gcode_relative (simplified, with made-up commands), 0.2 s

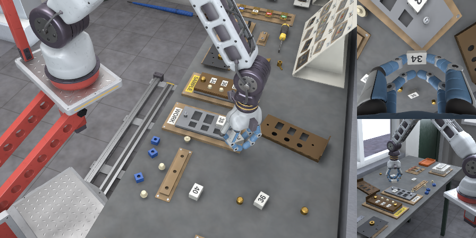R 461 -541 65, 0 -1 -100, 93 -37 1, 35, tips 18 -24 146, 18 26 146, -18 9 141, -18 -9 141. Base. Camera -115 -864 830, 49 49 -72, 71 -70 1

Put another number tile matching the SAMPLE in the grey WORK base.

G91 G1 X8.8 Y49.6 Z2.8 A0.0 B0.2 C13.5 S19.8
